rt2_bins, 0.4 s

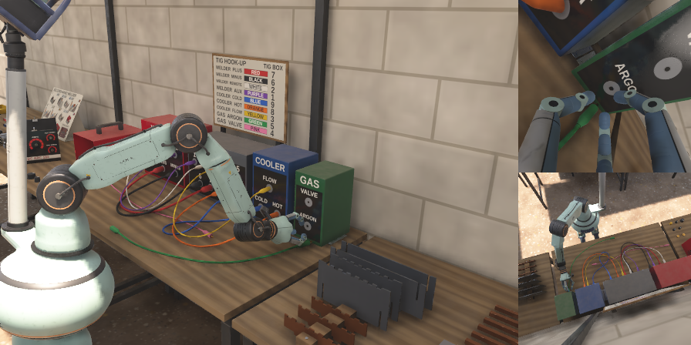R 631 -298 60, 94 2 -33, 18 -87 46, 33, tips 0 -25 146, 21 12 147, -21 12 146. Base. Camera -507 -1253 782, 66 67 -33, 71 -70 1

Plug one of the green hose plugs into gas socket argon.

0 127 128 127 127 122 127 195 128 128 128 128 128 128 128 128 128 128 128 128
